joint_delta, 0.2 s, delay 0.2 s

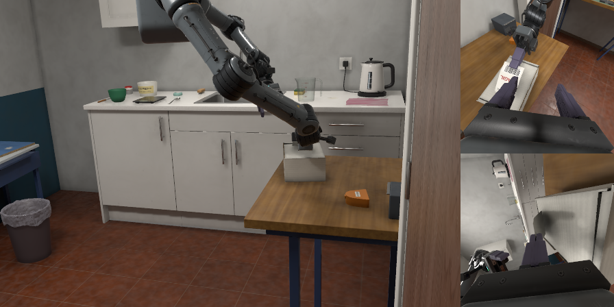R joints 31 32 -65 66 -36 34 -74, 458 -42 144, 9 95 -31, -3 -31 -95, 0. L joints 57 55 -103 116 -15 -5 -135, 359 52 233, 15 -77 -63, -99 -14 -7, 76. Torso joints 677. Base. Camera 194 -1681 572, 0 96 -28, 100 -1 -5

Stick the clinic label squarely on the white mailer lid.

R506483477436504540474499
